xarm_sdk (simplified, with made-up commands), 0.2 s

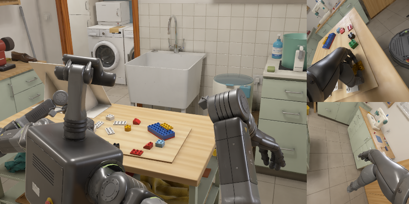R 328 -406 232, 0 0 -100, 98 -20 0, 96, tips 15 -12 123, 21 106 124, 4 106 125, -13 107 122, -28 104 102. L 285 392 8, 0 0 -100, -54 84 0, 15, tips 17 -25 107, 17 -67 107, 6 -44 66, -9 -40 59, -21 -40 53. Base. Camera -296 -776 687, 60 71 -36, 76 -65 -3
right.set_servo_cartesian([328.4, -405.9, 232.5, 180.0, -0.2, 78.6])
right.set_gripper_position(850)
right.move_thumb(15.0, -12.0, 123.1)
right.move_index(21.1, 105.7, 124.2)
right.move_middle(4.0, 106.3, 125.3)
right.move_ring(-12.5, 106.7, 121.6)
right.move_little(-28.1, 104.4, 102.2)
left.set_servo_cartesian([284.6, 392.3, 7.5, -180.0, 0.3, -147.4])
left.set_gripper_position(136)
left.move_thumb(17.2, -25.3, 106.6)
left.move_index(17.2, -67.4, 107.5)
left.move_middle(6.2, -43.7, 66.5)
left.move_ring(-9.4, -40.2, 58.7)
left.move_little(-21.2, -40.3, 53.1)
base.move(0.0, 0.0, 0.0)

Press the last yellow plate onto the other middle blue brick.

right.set_servo_cartesian([328.5, -405.9, 232.5, 179.9, -0.2, 78.6])
left.set_servo_cartesian([286.1, 391.5, 6.1, -179.9, 0.2, -147.4])
left.set_gripper_position(4)
left.move_thumb(16.9, -31.9, 104.4)
left.move_index(18.2, -60.2, 104.7)
left.move_middle(6.2, -43.7, 63.5)
left.move_ring(-9.5, -41.0, 57.1)
left.move_little(-21.2, -41.3, 51.2)
base.move(0.1, 0.0, 0.0)
